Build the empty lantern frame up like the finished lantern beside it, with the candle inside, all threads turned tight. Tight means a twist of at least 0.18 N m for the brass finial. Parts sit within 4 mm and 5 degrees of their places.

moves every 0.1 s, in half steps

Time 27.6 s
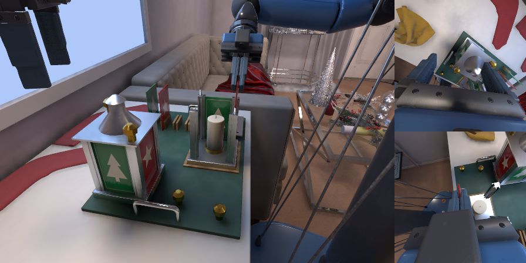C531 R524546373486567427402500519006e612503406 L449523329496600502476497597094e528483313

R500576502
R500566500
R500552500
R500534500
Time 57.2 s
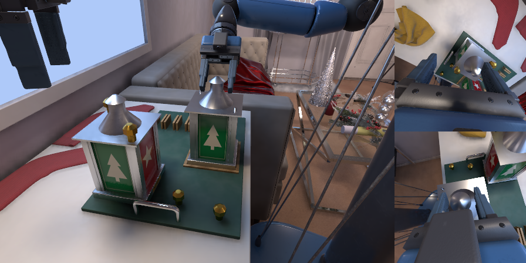C531 R512546377486569429402500519056e600506407 L449523329497600502476497597094e528483313

R510452543
R508446535502500500486
R508450508506498498500
R504458474512494497500
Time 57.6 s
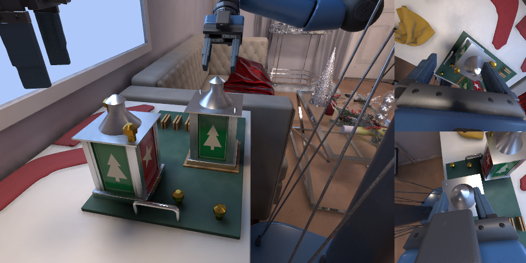C531 R514535383487571431402500519056e599506405 L449523329497600502476497597094e528483313

R502468440520492497500
R503486418524490495500
R505510408526486496500
R505534408528484498500
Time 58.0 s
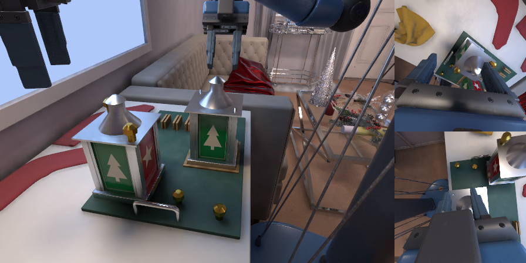C531 R515532367494583444401500511042e594507411 L449523329496600502476497597094e528483313

R507552414530484498500
R507562420530482498500
R506570426530482500500
R504576430528482502500
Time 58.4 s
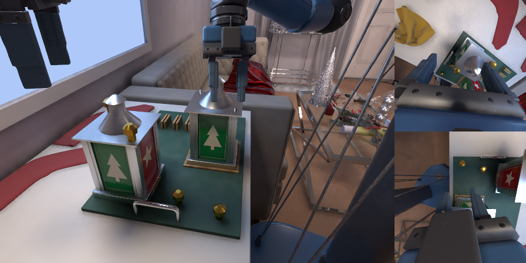C531 R516545349501594465400500498042e583508410 L449523329497600502476497597094e528483313

R502580436526482502500
R497584442526482504500
R495588448524482503500
R493588453522482503500
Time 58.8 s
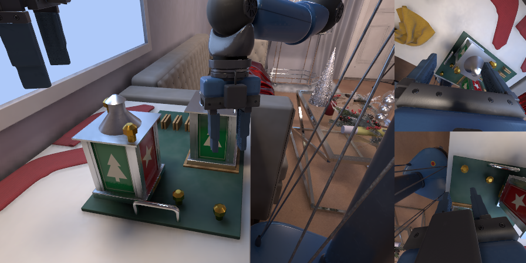C531 R516564336503599484401500484042e572507400 L449523329496600502476497597094e528483313

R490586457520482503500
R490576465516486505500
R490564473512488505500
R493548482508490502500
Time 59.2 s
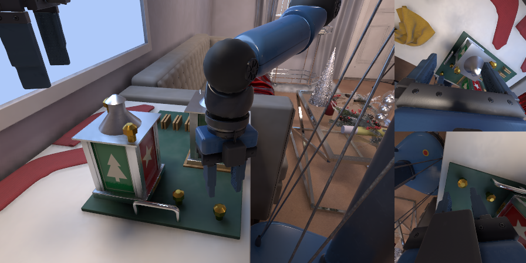C531 R514581328501600498404500473042e564504388 L449523329497600502476497597094e528483313

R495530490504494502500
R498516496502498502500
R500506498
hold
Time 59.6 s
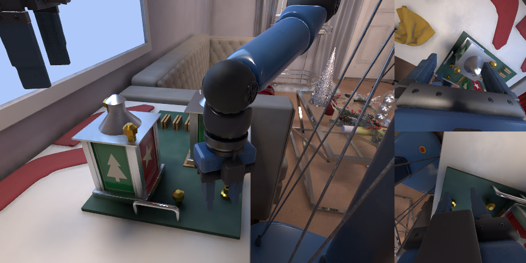C531 R513586326500600500405500470042e561502385 L449523329497600502476497597094e528483313

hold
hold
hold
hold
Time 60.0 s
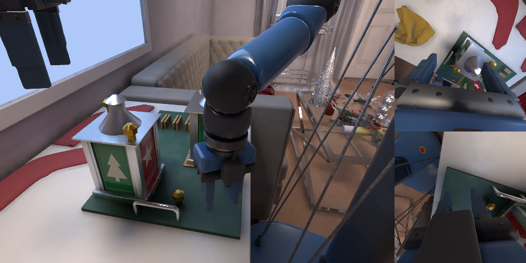C531 R513586326500600500405500470042e561502385 L449523329497600502476497597094e528483313

hold
hold
R502500504504504500500
R502500508508508502500
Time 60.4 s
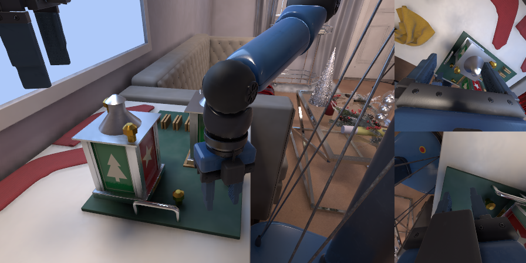C531 R513586327500600501404500471042e561502385 L449523329497600502476497597094e528483313

R503500516512514503500
R508498527516518503500
R514498539520522503500
R517498549522524503500
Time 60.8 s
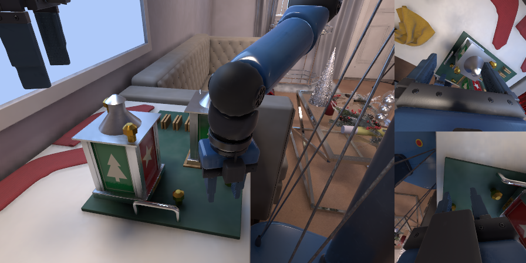C531 R515585332498599513401501484042e562502385 L449523329497600502476497597094e528483313

R521498555524524503500
R523498555524524501500
R519498547522524499500
R514498537520522499500
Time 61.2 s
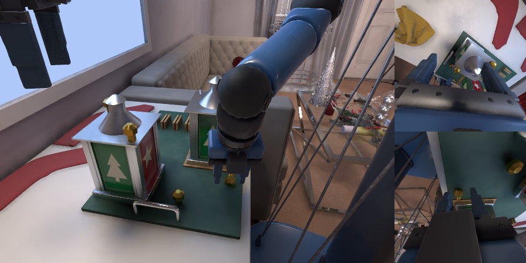C531 R519585344501595530400500503042e564503386 L449523329496600502476497597094e528483313

R509498525518520499500
R505498514514516499500
R504498508510512499500
R502498504506508498500
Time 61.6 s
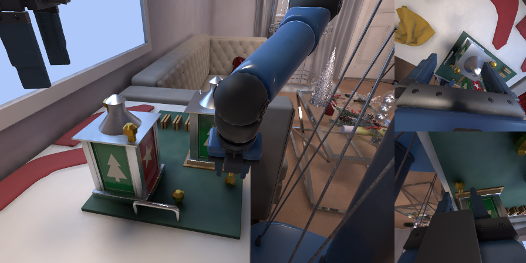C531 R521585348506592540401500516042e562502384 L449523329497600502476497597094e528483313

hold
hold
R502500502
hold
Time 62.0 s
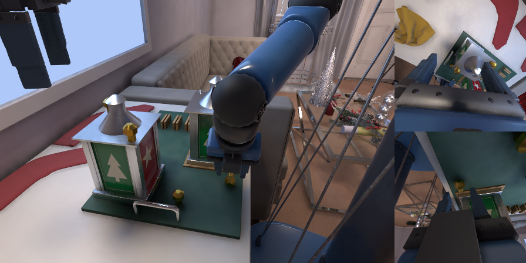C531 R521585348507591541402500517042e562502383 L449523329497600502476497597094e528483313

R500502500
R500510502502502502500
R502522506502504502500
R503532510502504502500
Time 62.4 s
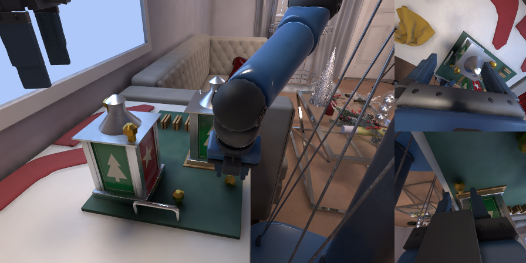C531 R521587349507591541402499519042e561501382 L449523329497600502476497597094e528483313

R503536512502504504500
R502530508502504504500
R502518504502504502473
R502510502
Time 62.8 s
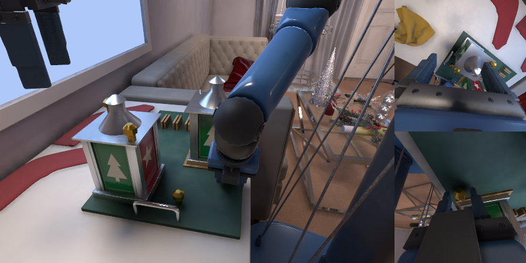C531 R521594351507590543402497522042e559500380 L449523329497600502476497597094e528483313

R502506502
hold
hold
hold
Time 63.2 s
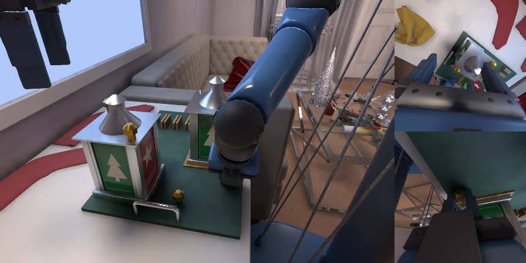C531 R521595351507590543403497522024e559500380 L449523329497600502476497597094e528483313

R500480500
R498458500498500502500
R494438504494500502500
R486424507488500501500
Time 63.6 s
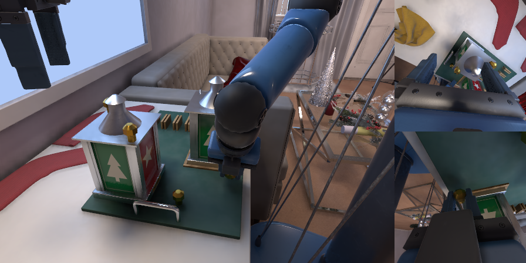C531 R520586351506591540403496522024e563503386 L449523329497600502476497597094e528483313

R471416510480500505500
R459416516472502506500
R453424517465502508500
R451432515463500510500
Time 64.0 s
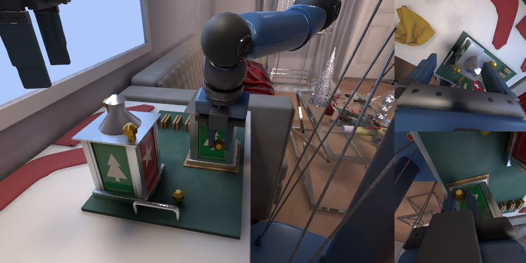C531 R512569354502598520403497524024e569506397 L449523329497600502476497597094e528483313

R451436517463500510500
R453440519463500508500
R457446523463500508500
R460452528465500508500
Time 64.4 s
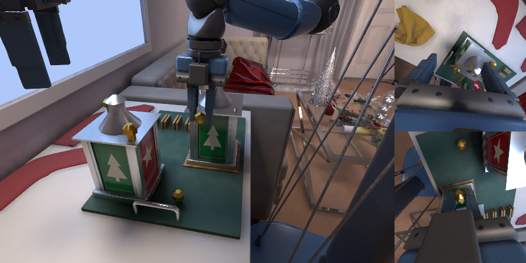C531 R502555358495600492403498524024e573507404 L449523329497600502476497597094e528483313

R466458536465502510500
R471464544463502510500
R481476557463500508500
R490488568463500508500
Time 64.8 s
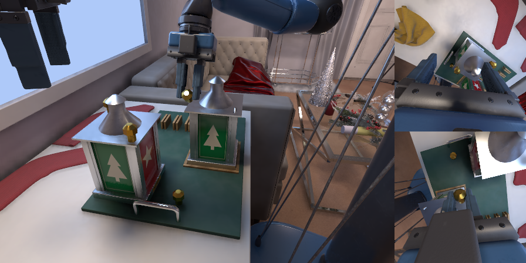C531 R496548368489593464403498525024e578508409 L449523329497600502476497597094e528483313

R498494568465502510500
R504496564465504510500
R509496555465504508500
R513496547465502508500
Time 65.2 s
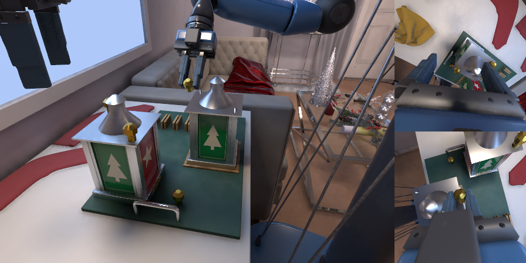C531 R496546382482578441404499528024e586508409 L449523329497600502476497597094e528483313

R516494539465502510500
R518492533463504510500
R518492529465504510500
R518494527467504510500
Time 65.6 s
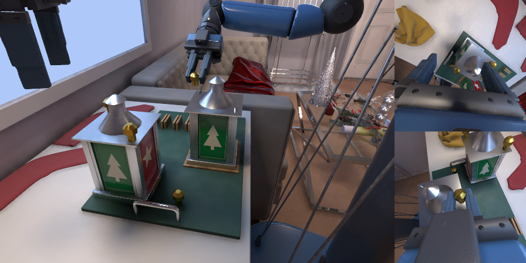C531 R500545390475558422405499530024e589508407 L449523329497600502476497597094e528483313

R517502521469504508500
R513512517476502507500
R507518510486500503500
R504520504
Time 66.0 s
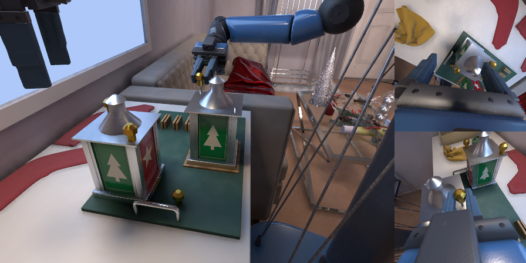C531 R503547394471541414405500532024e588508406 L449523329496600502476497597094e528483313

R502514500500500500500
R500504500
hold
hold
R500500500
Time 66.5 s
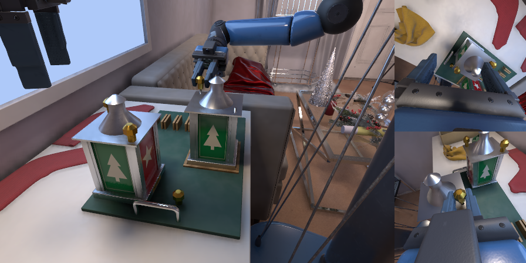C531 R503549394471541414405500532024e588508406 L449523329497600502476497597094e528483313

R500502500
R500508500
R500514502
R500514502
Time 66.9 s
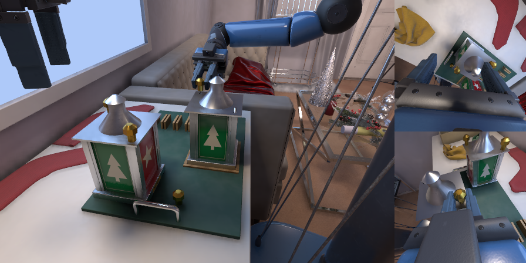C531 R503551394471541413405500532024e587508406 L449523329497600502476497597094e528483313

R500512500
hold
hold
R500504502
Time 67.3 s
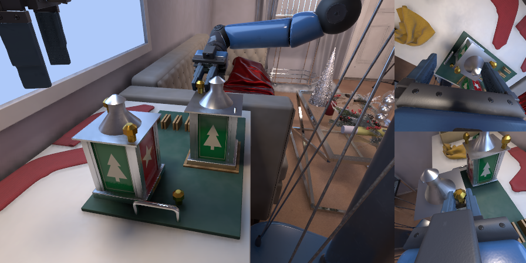C531 R503552394471541413405500532024e587508407 L449523329496600502476497597094e528483313

hold
R500504502500500500511
hold
hold
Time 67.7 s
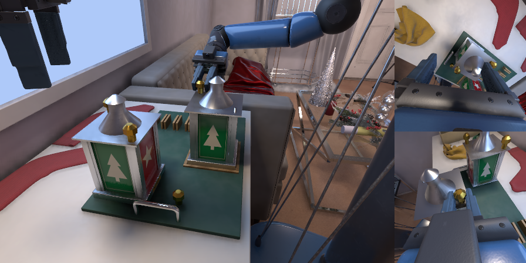C531 R503552394471540413405500532024e587508407 L449523329496600502476497597094e528483313

hold
hold
hold
R502498500502500500500
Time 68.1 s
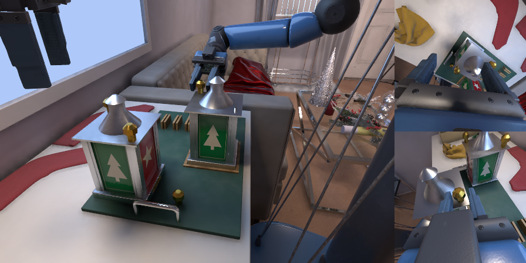C531 R503552395471541413405500532035e587508407 L449523329497600502476497597094e528483313

R502498498506500498500
R502500498512500497500
R500500500520500493500
R500500500529500490500
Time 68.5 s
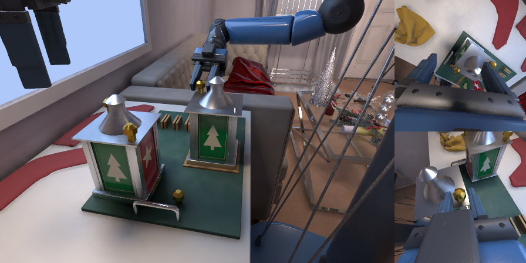C531 R503552394473552419405500532035e589508406 L449523329496600502476497597094e528483313

R500500502533500488500
R502500502535500488500
R502500500535500488500
R500500500533500488500
